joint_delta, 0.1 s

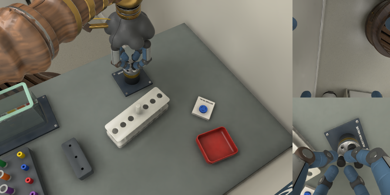R joints 42 103 -97 112 100 -79 12, 626 -142 132, -1 -1 -100, 57 82 -1, 23, tips 0 -21 179, 21 0 179, 0 21 179, -21 0 179. L joints -102 -66 103 136 82 -115 144, 467 357 110, 0 0 -100, 0 -100 0, 195, tips 0 110 179, 110 0 179, 0 -110 179, -110 0 179. Torso joints 264. Base. Camera 688 -595 688, -1 50 -86, 100 6 2

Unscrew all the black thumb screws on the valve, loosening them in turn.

R495513492499512517735501t500500499i500500500m500500500r500500500 L500500501500501500501500 T499 B500500500
